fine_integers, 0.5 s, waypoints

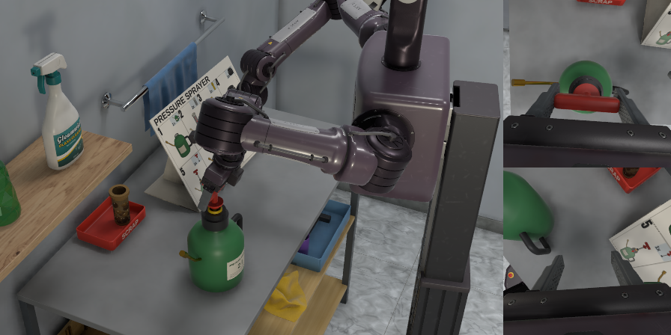R 474 -198 977, 29 27 -92, 69 -73 0, 70. L 455 11 1039, 32 -9 -94, -26 -96 0, 79. Base. Camera 77 1443 2220, 16 -79 -60, -98 -20 1
47398,-19819,97687,-27297,-10863,-5667,6952,45515,1103,103857,30269,-4052,5096,7934,0,0,0

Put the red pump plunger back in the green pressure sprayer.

47361,-19806,97676,-27298,-10867,-5672,6952,45476,1119,102315,30251,-4051,5150,10434,4,-1,1
